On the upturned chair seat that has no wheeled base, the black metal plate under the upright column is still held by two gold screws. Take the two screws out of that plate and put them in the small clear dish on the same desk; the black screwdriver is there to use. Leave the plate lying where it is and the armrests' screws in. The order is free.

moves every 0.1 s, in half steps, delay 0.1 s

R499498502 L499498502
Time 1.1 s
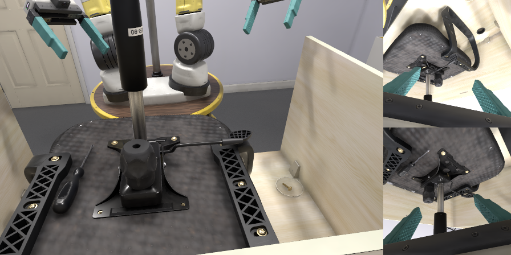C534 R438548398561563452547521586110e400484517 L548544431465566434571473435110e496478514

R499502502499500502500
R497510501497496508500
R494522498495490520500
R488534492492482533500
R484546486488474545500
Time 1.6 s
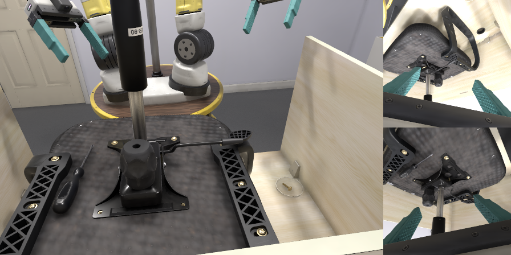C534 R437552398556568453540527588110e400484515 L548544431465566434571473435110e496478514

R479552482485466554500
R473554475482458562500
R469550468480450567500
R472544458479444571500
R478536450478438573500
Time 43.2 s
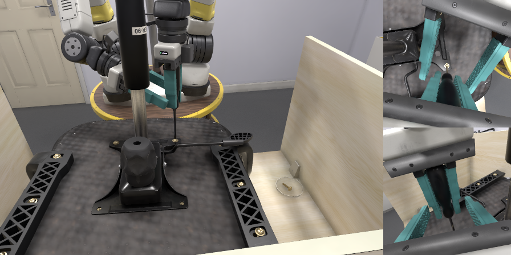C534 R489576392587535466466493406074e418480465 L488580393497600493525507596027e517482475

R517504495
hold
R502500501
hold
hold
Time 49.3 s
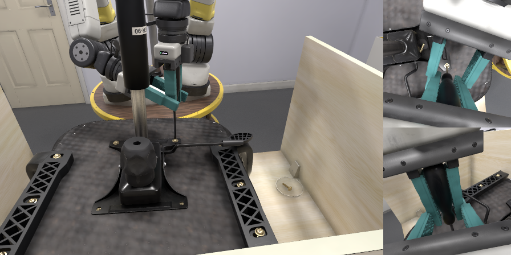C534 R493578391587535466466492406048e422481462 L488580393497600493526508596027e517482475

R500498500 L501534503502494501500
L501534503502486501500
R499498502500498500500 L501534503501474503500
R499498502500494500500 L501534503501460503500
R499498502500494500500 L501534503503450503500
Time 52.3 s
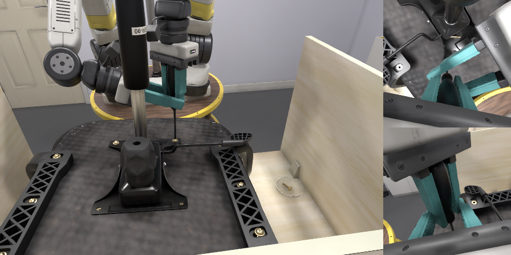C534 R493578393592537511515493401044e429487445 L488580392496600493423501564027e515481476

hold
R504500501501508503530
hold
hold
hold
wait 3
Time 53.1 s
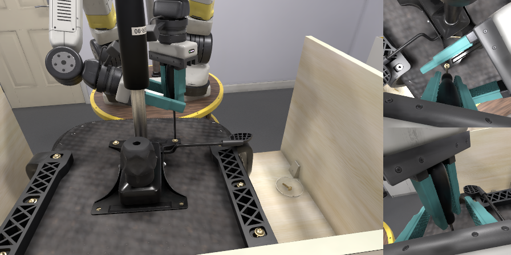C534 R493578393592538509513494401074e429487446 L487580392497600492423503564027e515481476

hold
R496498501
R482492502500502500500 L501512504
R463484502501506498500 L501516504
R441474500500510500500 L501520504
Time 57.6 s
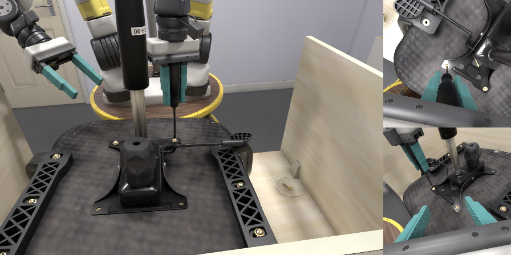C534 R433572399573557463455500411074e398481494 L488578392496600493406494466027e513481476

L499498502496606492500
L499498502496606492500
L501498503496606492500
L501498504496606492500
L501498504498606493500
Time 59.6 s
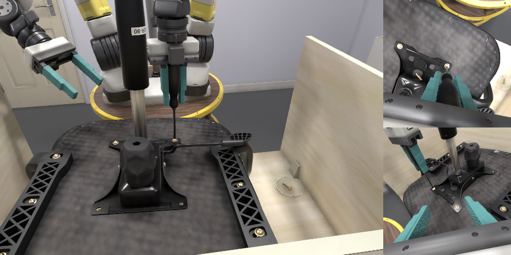C534 R433572399573557463455500411074e398481494 L488579393497600494595505529027e518482475

L499502502501452504500
L499502502502426505500
L499502502502404507500
L500502500504394508500
L500502500504392508500
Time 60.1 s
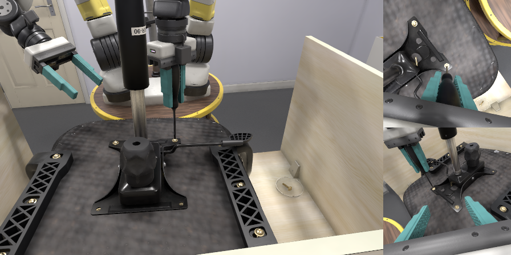C534 R433572399573557463455500411074e398481494 L487579393497600493560507580027e517482475

L500502500504394508500
L500502500502394507500
L500502500502392507500
L500502500502392507500
L500502500502392507500
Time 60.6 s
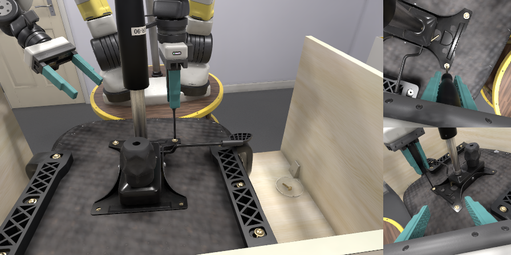C534 R433572399573557463455500411074e398481494 L487579392497600494457504590027e515481475

L502502501504392508500
L502502501504392508500
L502502501502392507500
L501502503502392507500
L502502501502392507500
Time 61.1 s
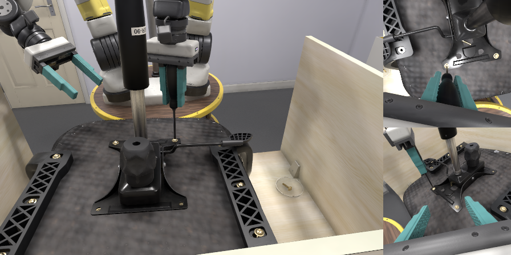C534 R433572399573557463455500411074e398481494 L487579392497600494403498522027e514481475

L502502501504392508500
L502502501504392508500
L501502503502392507500
L501502503502392507500
L501502503502392507500
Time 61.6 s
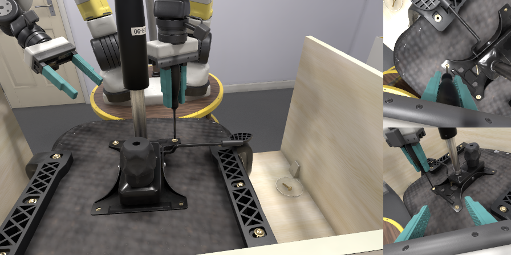C534 R433572399573557463455500411074e398481494 L488579392497600494429493430027e513481476

L501502503504392508500
L501502503502392507500
L501502504502396507500
L501502504502414505500
L501502503502436505500
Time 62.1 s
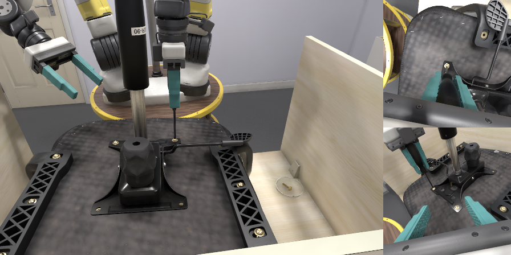C534 R433572399573557463455500411074e398481494 L488579392497600493524494403027e511480477

L501502503501464503500
hold
hold
hold
L501496503
L501492504500502500500
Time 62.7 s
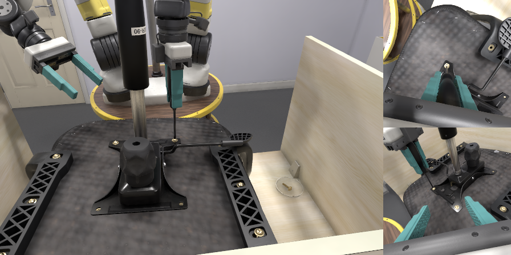C534 R433572399573557463455500411074e398481494 L488579392497600494539495408027e511480477

L501490504498522499500
L501492503497548497500
L502496501498576495500
L500498500498596493500
L500498500498604493500
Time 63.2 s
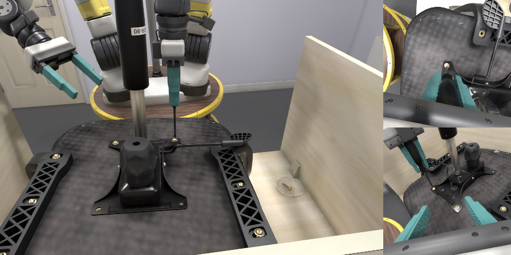C534 R433572399573557463455500411074e398481494 L488578392497600493496493400027e511480477

L502498501496606494500
L501498503496606494500
L499498502496606494500
L499498502496606492500
L499498502496606492500
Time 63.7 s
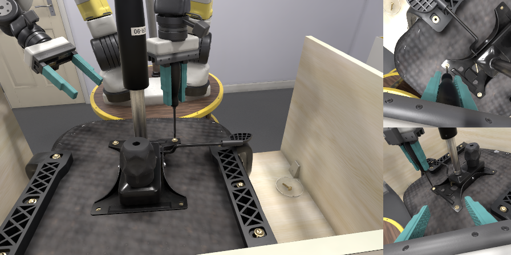C534 R433572399573557463455500411074e398481494 L488578392496600493414494450027e512481477

L499498502496606492500
L499498502496608492500
L499498502496608492500
L499498502496608492500
L499500502498606493500
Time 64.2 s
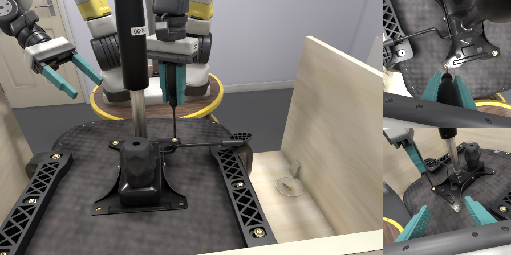C534 R433572399573557463455500411074e398481494 L487578392497600493411501546027e514481476

L501500504498602495500
L501498504498586495500
L501498504497564497500
L499500502499534497500
hold
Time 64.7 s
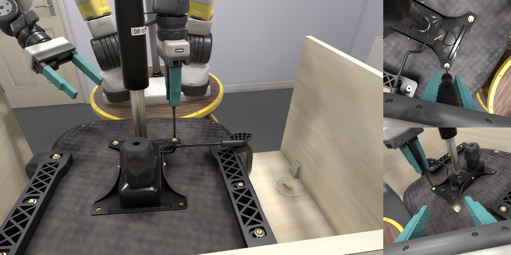C534 R433572399573557463455500411074e398481494 L487578392497600494469505595027e515481476

L499504502
L501508503499496502500
L502506501499478502500
L500502500501452503500
L500502500501424504500
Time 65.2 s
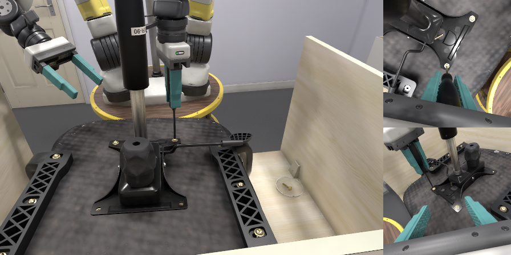C534 R433571399573557463455500411074e398481494 L487579392497600494460504591027e515481475

L502502501502404507500
L502502501502394507500
L502502501502392507500
L502502501502392507500
L504502501502390507500
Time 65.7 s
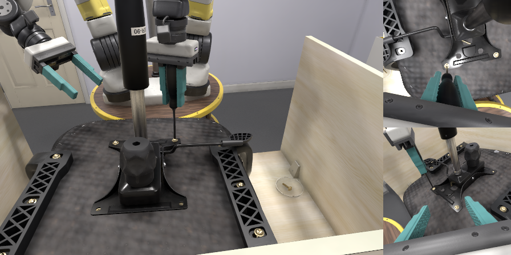C534 R433572399573557463455500411074e398481494 L487579392497600494403498524027e513481475

L504502501502390507500
L503502503502392507500
L501502503502392507500
L501502503502392507500
L501502503504392508500
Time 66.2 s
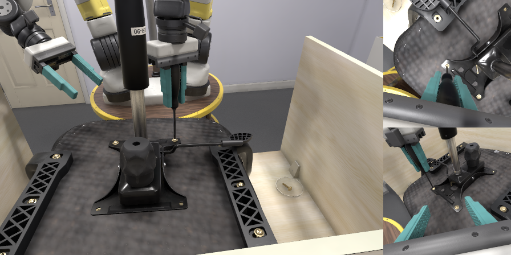C534 R433572399573557463455500411074e398481494 L488579392497600493428493431027e512481476

L503502503504392508500
L501502503502392507500
L501502504502394505500
L501502504502412505500
L501502503501436504500
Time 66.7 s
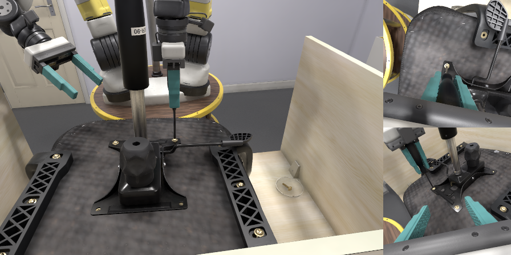C534 R433572399573557463455500411074e398481494 L488579392497600494518494402027e511480476

L501502503501466503500
L501502503499488502500
hold
hold
L501496503
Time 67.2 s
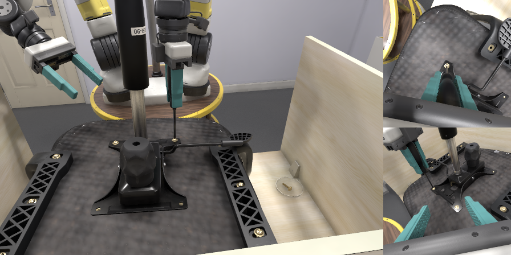C534 R433572399573557463455500411074e398481494 L488579392497600493539495408027e510480477

L501492503500504500500
L501490503499522497500
L501492503499546497500
L501496503498574495500
L502498501498596495500
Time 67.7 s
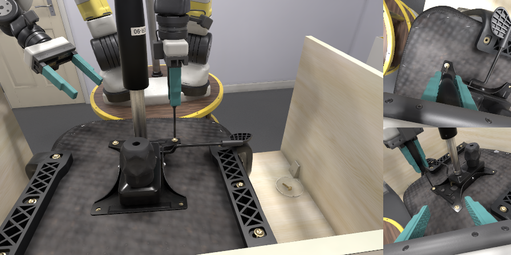C534 R433572399573557463455500411074e398481494 L488578392497600493515494401027e511480477

L500498500496604492500
L500498500496604492500
L499498502496606492500
L501498503498606495500
L499498502498606495500
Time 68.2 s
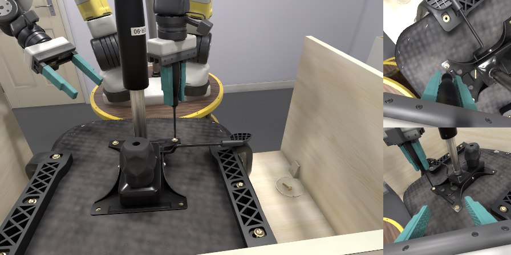C534 R433572399573557463455500411074e398481494 L488578392497600494420494441027e512480477

L500500500496606494500
L499498502496606492500
L499498502496606492500
L499498502496606492500
L499498504496606494500
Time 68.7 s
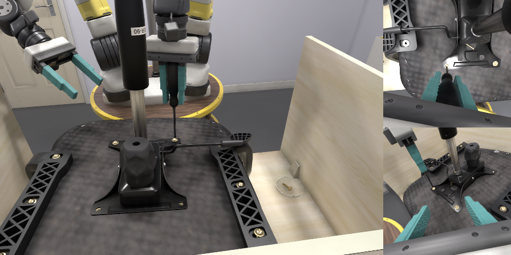C534 R433572399573557463455500411074e398481494 L487578392497600494403499526027e513481476

L499498504496606494500
L501498503496606492500e513504494
L501498503496606492500
L501500504496604494500
L498500506496606494500
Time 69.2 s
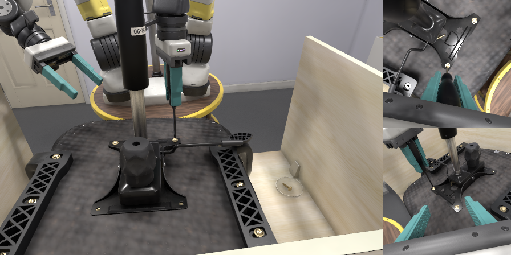C534 R433572399573557463455500411074e398481494 L487578392497600493470505595027e515481476

L501498504496606492500
L501498503496606492500
L501498503496604492500
L501498504496604494500
L501498504496602494500
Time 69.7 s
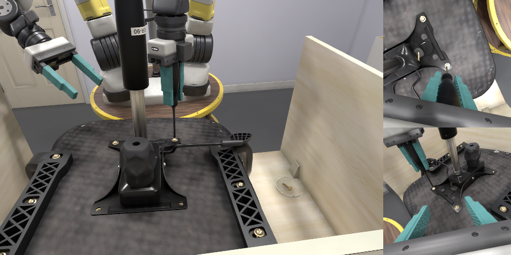C534 R433572399573557463455500411074e398481494 L487578392497600493563507577027e517481476

L503498503498586495500
L501498503498562495500
L501500503499534497500
L501502503
L499506502
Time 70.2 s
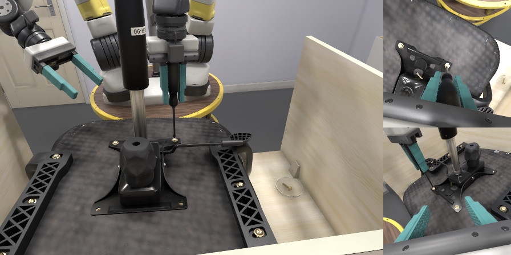C534 R433572399573557463455500411074e398481494 L487578392497600493596505529027e518482476

L499508502500496500500
L499506502501478503500
L499502502501452504500
L499502502502424507500
L498502499502404507500
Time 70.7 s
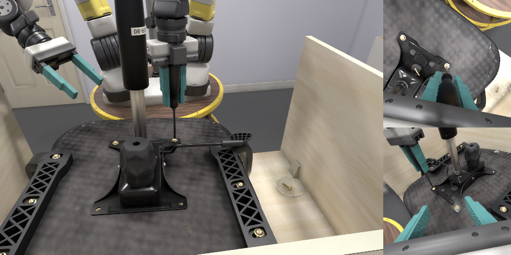C534 R433571399573557463455500411074e398481494 L487579393497600493585506552027e517482475

L498502499504396508500
L498502499504394508500
L500502500501392509500
L500502500501392509500
L500502500502392507500
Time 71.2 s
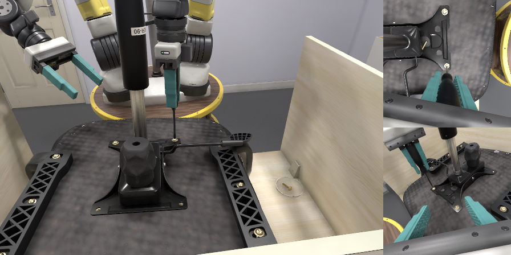C534 R433572399573557463455500411074e398481494 L487579392497600494505506600027e516481475

L501502498502392507500
L501502498502392507500
L503502499501392509500
L502502501502392507500
L502502501502392507500
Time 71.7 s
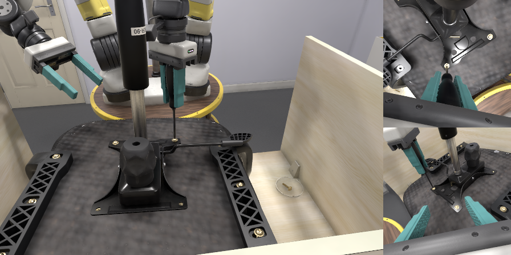C534 R433572399573557463455500411074e398481494 L487579392497600494419501558027e514481475

L502502501502392507500
L504502501502392507500
L504502501502392507500
L504502501502392507500
L501502503502392505500
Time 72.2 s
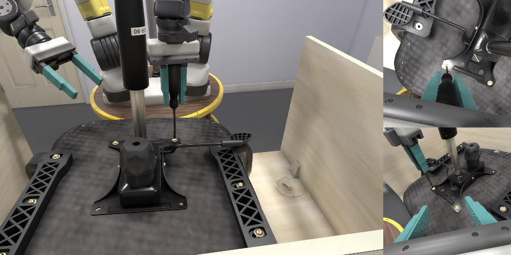C534 R433572399573557463455500411074e398481494 L488579392496600494407494463027e513481476

L501502503502392505500
L503502503502392507500
L503502503502392507500
L501502504502392507500
L501502504504396508500
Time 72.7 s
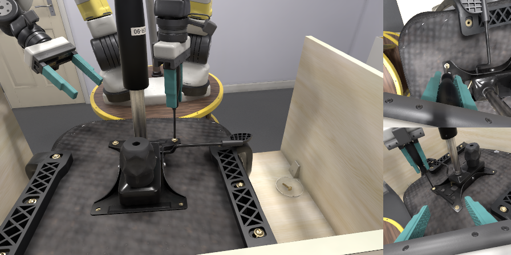C534 R433572399573557463455500411074e398481494 L488579392497600493481493402027e511480476

L501502503502414505500
L501502503502436505500
L501502503501464503500
hold
hold
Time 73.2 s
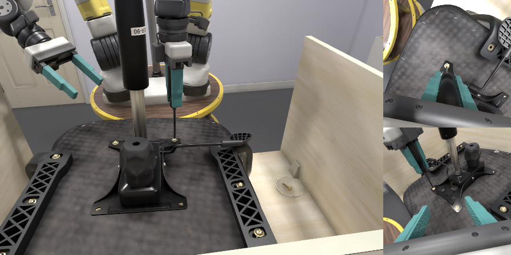C534 R433572399573557463455500411074e398481494 L488579392497600494538495408027e511480477

hold
L501496503
L501492504500502500500
L501490503498522499500
L501492503497548497500
L501496503498574495500
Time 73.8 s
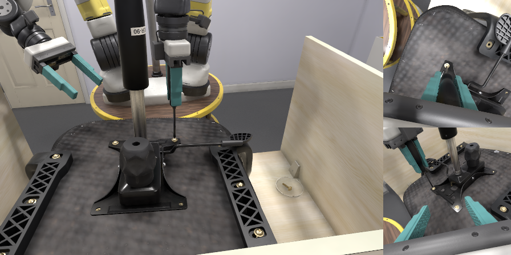C534 R433572399573557463455500411074e398481494 L488578392497600493527494404027e511480477

L500498500498594495500
L500498500496604494500
L502498501496606492500
L501498503496604492500
L499498502496604492500
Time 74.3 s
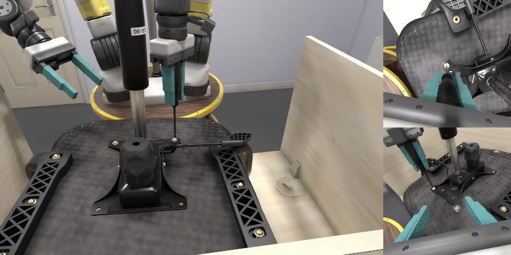C534 R433572399573557463455500411074e398481494 L488578392497600493441493420027e512480477

L500498500496606492500
L500498500496606492500
L499498502498606495500
L499498504498606495500
L499498502496606492500
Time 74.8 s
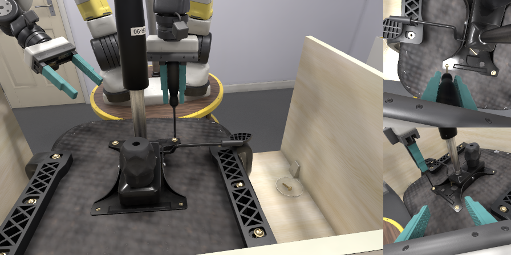C534 R433572399573557463455500411074e398481494 L488578392496600494400497506027e513481476

L499498502496606492500
L499498504496606492500
L501500504496606494500
L501498504496606494500
L499498502496606492500
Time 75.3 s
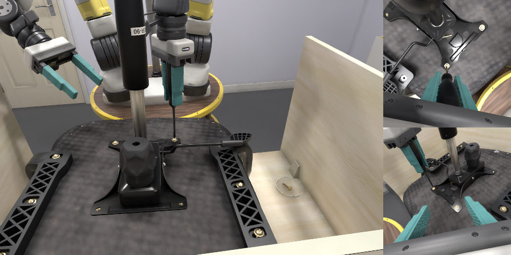C534 R433572399573557463455500411074e398481494 L487578392497600493451504587027e514481476

L499498504496606492500
L501500504496606492500
L501498504496606494500
L501498504496604494500
L503498503496604492500
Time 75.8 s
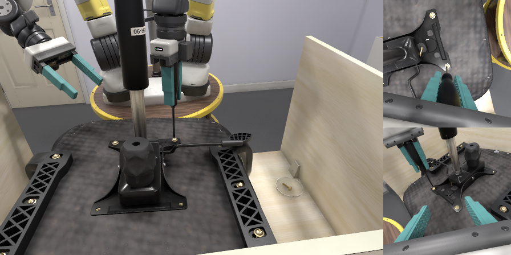C534 R433572399573557463455500411074e398481494 L487578392497600493555508583027e516481476

L503498503496602492500
L501498503498586495500
L501500504499562497500
L501500503499534497500
L501502503
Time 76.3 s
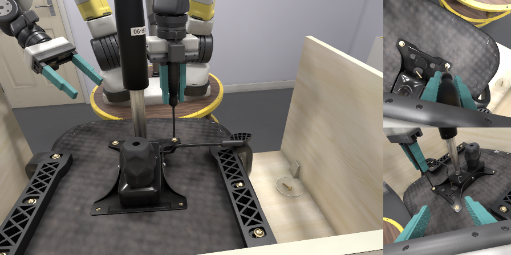C534 R433572399573557463455500411074e398481494 L487578393497600494595505531027e517481476

L501504503
L499508502499496502500
L500506500501476503500
L497502501501452504500
L497502501502426505500
